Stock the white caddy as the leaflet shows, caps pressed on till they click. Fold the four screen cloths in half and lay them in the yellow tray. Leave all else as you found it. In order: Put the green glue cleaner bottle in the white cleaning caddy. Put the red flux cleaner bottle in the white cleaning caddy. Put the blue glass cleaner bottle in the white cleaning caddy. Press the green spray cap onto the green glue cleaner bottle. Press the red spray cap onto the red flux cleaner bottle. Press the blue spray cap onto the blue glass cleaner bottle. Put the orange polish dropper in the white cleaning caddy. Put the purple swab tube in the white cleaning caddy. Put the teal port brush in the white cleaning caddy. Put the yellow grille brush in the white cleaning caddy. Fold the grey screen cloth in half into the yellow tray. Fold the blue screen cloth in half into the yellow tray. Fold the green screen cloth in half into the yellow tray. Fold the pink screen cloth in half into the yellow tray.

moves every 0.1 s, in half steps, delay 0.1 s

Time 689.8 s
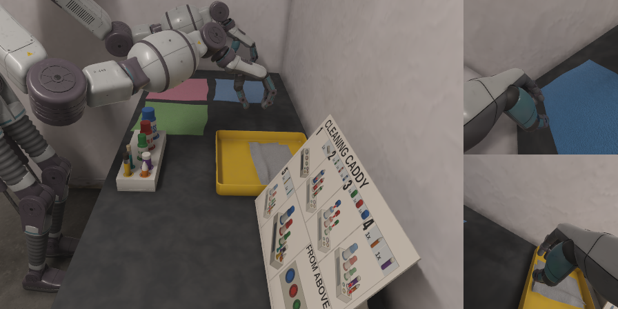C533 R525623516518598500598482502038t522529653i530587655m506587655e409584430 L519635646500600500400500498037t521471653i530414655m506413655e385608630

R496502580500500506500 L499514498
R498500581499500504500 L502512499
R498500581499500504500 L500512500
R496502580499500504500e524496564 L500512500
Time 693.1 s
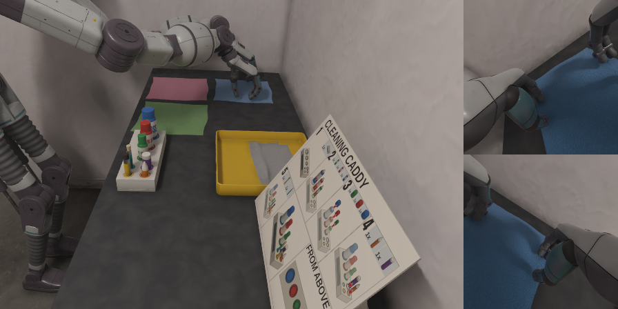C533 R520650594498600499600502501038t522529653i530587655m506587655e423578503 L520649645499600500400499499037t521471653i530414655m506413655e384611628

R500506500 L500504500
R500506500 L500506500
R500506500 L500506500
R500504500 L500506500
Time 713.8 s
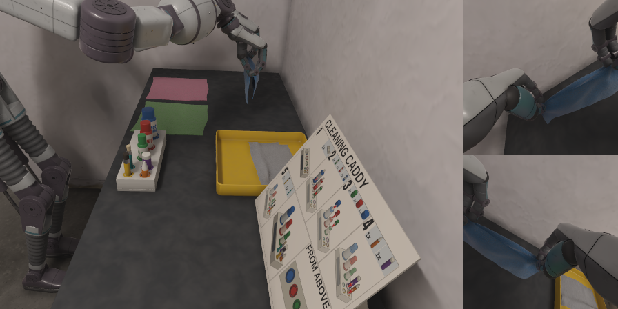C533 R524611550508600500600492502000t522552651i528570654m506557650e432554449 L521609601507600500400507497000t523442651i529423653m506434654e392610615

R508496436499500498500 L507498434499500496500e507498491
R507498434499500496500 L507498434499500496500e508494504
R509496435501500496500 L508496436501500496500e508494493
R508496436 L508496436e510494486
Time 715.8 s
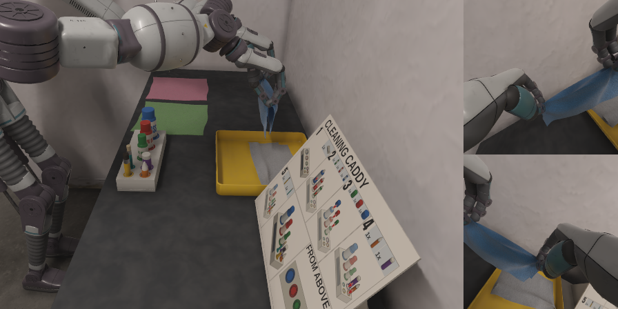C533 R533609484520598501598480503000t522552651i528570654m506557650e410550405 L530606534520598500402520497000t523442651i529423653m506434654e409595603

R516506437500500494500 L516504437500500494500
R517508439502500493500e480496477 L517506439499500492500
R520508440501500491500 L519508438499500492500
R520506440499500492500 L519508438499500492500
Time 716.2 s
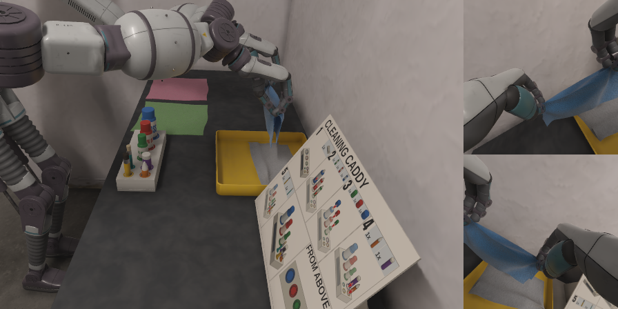C533 R536609471525597501597475503000t522552651i528570654m506557650e405550400 L534607521524597500403524497000t523442651i529423653m506434654e411594593

R520510440500500494500 L519508438501500491500
R521508438500500494500 L520510440501500491500e510486456
R520508440501500491500 L521510440499500492500e518474466
R518508447 L517508445500500494500e523466480
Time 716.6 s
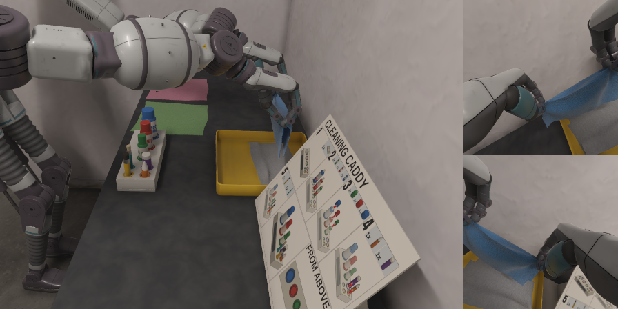C533 R541611456530595501595470503000t522552651i528570654m506557650e401550396 L539609506530595501405530497000t523442651i529423653m506434654e414590581

R515508457500500494500 L514506455500500494500e523466488
R512504468 L512504466e518474492
R509504476499502496500 L509502478e513480494
R504500488 L504500488499500498500e506490498
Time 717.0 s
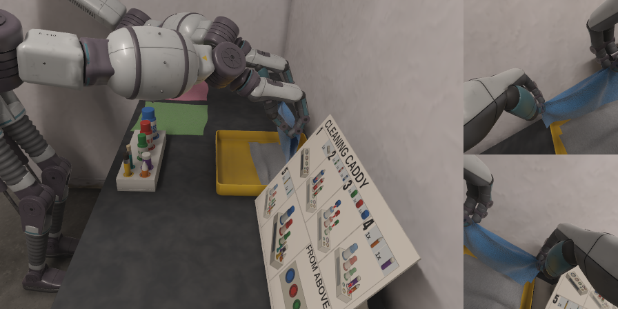C533 R544613448534594501594466503000t522552651i528570654m506557650e400551395 L542610497533594501406533497000t523442651i529423653m506434654e418584578

R501500496
R500500500
hold
hold
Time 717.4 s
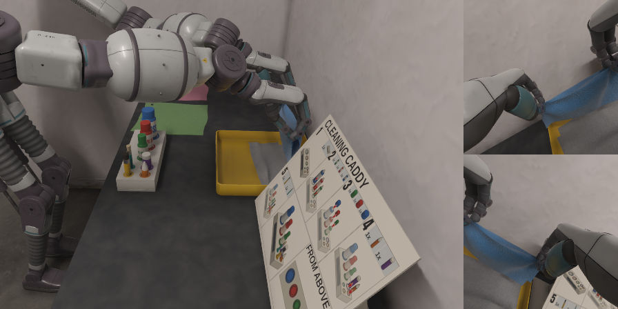C533 R545613446534594501594466503000t522552651i528570654m506557650e400551395 L542610496534594501406534497000t523442651i529423653m506434654e418584578

hold
hold
R501500502 L500498500
hold
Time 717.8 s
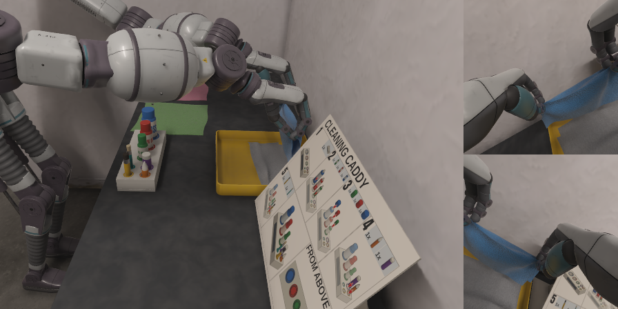C533 R545613447534594501594466503000t522552651i528570654m506557650e400551395 L542610496534594501406534497000t523442651i529423653m506434654e418584578

hold
hold
hold
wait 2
R499506498 L500506500e502496506
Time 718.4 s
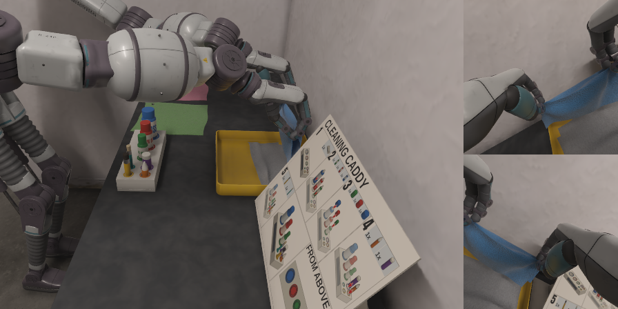C533 R545613447534594501594466503000t522552651i528570654m506557650e400551395 L542610496534594501406534497000t523442651i529423653m506434654e418584578

R499514498 L499514498e503494509
R499524496 L499524498e506492511
R499528496 L498530494e503496508
R498530494 L499530496500502500500e496504501
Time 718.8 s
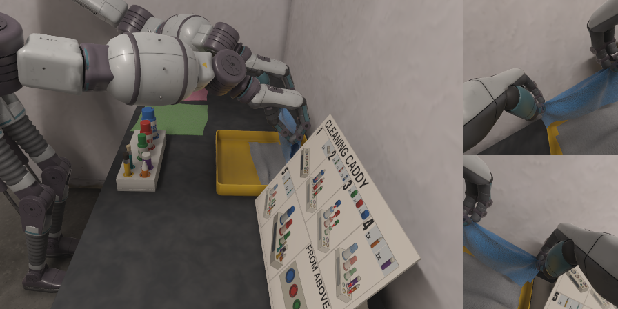C533 R545617446534594501594466503000t522552651i528570654m506557650e400553396 L542615496534594501406534497000t523442651i529423653m506434654e419582580

R499532496 L497530497e492510496
R496530495 L496530495e492510496
R493528498 L494530496
R490528497 L492528496
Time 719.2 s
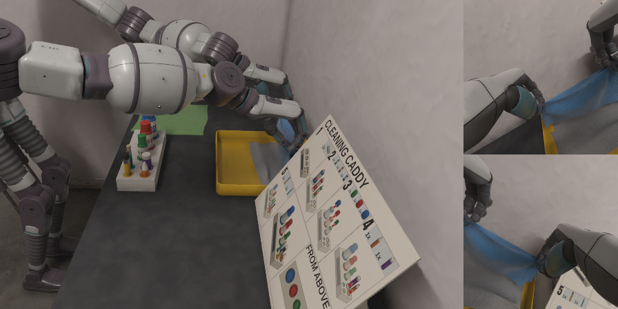C533 R544623445534594501594466503000t522552651i528570654m506557650e399555396 L542620495534594501406534497000t523442651i529423653m506434654e418584579

R490526497503498501500 L490526497
R489524498 L489526498
R484524497500500500500 L485526499
R482524498 L482524498
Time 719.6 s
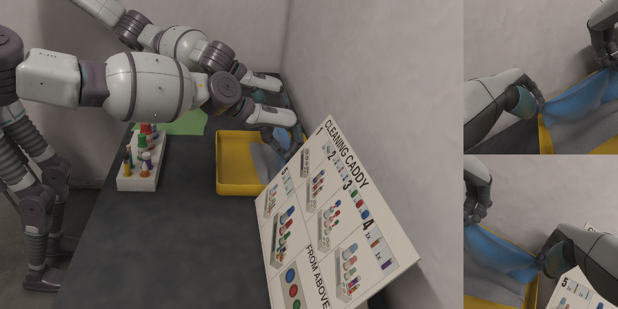C533 R542628445534594502594466503000t522552651i528570654m506557650e398557396 L539626495534594501406534497000t523442651i529423653m506434654e417587579

R480522498e489506493 L480522498
R479522501 L480522498
R478522499 L479522501
R478524499 L479522501
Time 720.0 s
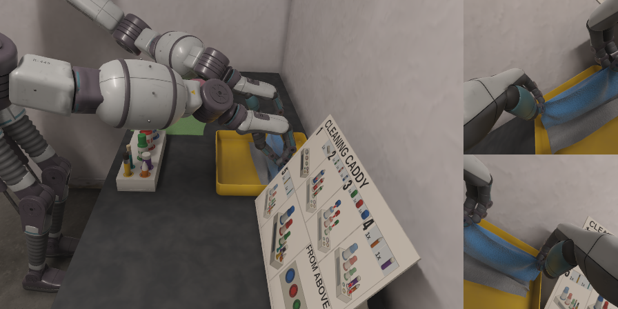C533 R537633445534594501594466503000t522552651i528570654m506557650e395559394 L535631494534594501406534497000t523442651i529423653m506434654e414590580

R479520501 L479522501
R477522502 L477522500
R478520499 L477522500
R478520499 L478520499e491512511
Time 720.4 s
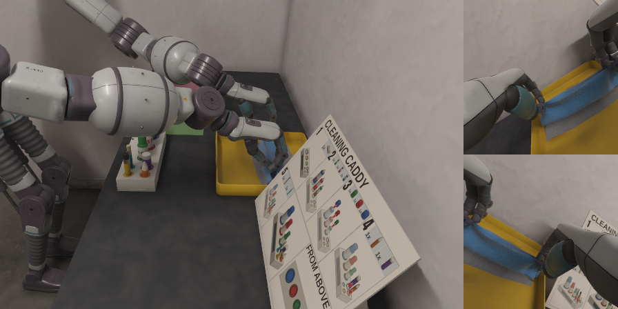C533 R533637445534594501594466503000t522552651i528570654m506557650e392562393 L531635494534594501406534497000t523442651i529423653m506434654e411594582

R478522499 L477524500e491512511
R478522499 L478520497
R477520500 L478520499
R477518500 L477518500
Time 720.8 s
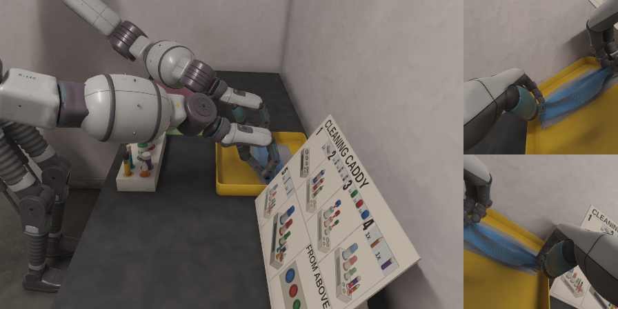C533 R527642444534594501594466503000t522552651i528570654m506557650e387565391 L525640494534594501406534497000t523442651i529423653m506434654e408598584

R475518500 L475518500
R475516500 L474518498
R474516498 L474516498
R474516498 L472514499
